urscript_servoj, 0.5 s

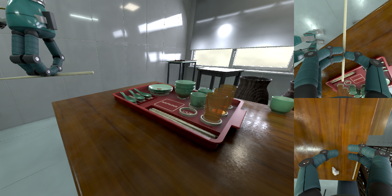R joints 52 107 -47 79 111 -73 32, 424 -617 840, 1 1 -100, 75 -66 -1, 20, tips 0 -19 129, 12 18 130, -12 18 131. L joints 104 80 -68 113 -81 90 63, 471 242 911, 0 -1 -100, 100 9 0, 1, tips 0 11 129, 12 -7 130, -12 -7 130. Torso joints 392. Base. Head 0 21. Camera 190 0 957, 94 0 -35, 0 -100 0
servoj([0.9062, 1.8617, -0.8124, 1.3784, 1.9292, -1.2705, 0.5620]) # right
rq_move(215) # right
set_thumb([0.000, -0.019, 0.129]) # right
set_index([0.012, 0.018, 0.130]) # right
set_middle([-0.012, 0.018, 0.131]) # right
servoj([1.8159, 1.3948, -1.1917, 1.9787, -1.4078, 1.5623, 1.1021]) # left
rq_move(253) # left
set_thumb([0.000, 0.011, 0.129]) # left
set_index([0.012, -0.007, 0.130]) # left
set_middle([-0.012, -0.007, 0.130]) # left
set_torso([0.392])
set_base([0.000, 0.000, 0.0000])
set_head([-0.0016, 0.3592])

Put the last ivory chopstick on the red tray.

servoj([0.9074, 1.7273, -0.8228, 0.8757, 1.9232, -1.3761, 0.2921]) # right
rq_move(255) # left
set_thumb([0.000, 0.008, 0.127]) # left
set_index([0.012, -0.006, 0.129]) # left
set_middle([-0.012, -0.004, 0.128]) # left
set_head([-0.0026, 0.3592])
